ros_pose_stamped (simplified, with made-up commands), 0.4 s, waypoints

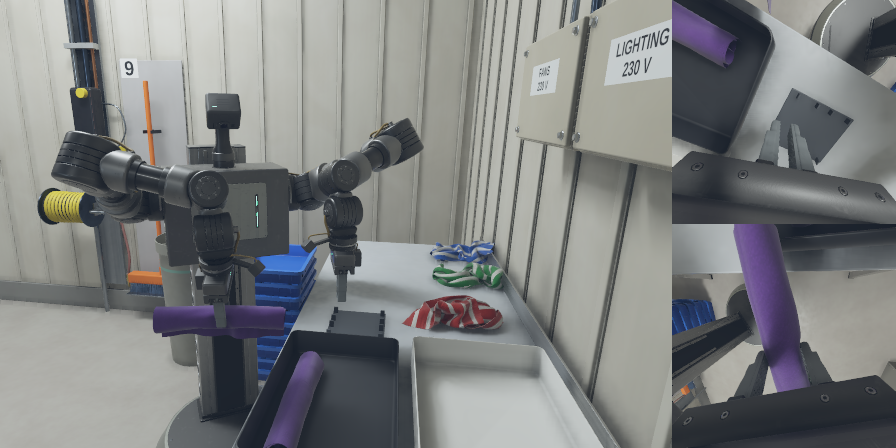R 475 -78 128, -25 7 -97, 92 -28 -26, 44. L 476 204 127, 0 0 -100, -96 29 0, 13. Base. Camera 1364 -188 558, -89 38 -25, 39 92 1
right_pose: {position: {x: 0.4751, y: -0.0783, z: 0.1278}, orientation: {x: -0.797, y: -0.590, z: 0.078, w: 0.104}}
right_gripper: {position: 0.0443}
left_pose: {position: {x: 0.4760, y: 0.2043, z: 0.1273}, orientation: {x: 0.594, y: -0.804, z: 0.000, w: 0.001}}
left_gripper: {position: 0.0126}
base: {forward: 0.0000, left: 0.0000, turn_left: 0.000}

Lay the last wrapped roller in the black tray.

right_pose: {position: {x: 0.4751, y: -0.0786, z: 0.1286}, orientation: {x: -0.797, y: -0.590, z: 0.078, w: 0.104}}
right_gripper: {position: 0.0385}
left_pose: {position: {x: 0.4758, y: 0.2040, z: 0.1274}, orientation: {x: 0.594, y: -0.804, z: -0.001, w: 0.000}}
base: {forward: 0.0000, left: 0.0000, turn_left: 0.013}
